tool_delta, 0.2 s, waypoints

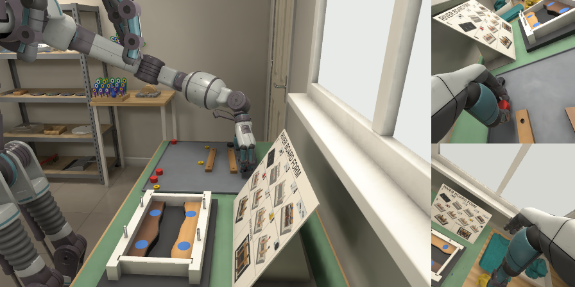R -181 28 422, 0 100 0, 100 0 -5, 119, tips 21 -14 152, 30 130 154, 6 130 155. L 104 515 1084, 0 100 0, -28 0 96, 19, tips 21 -37 153, 34 -76 155, 9 -77 154. Base. Camera 561, 0 36 93, 100 1 0

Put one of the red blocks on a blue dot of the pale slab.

R500500500t500500500 L528465482500501504485t502486497i499508498m499505498 B500500500
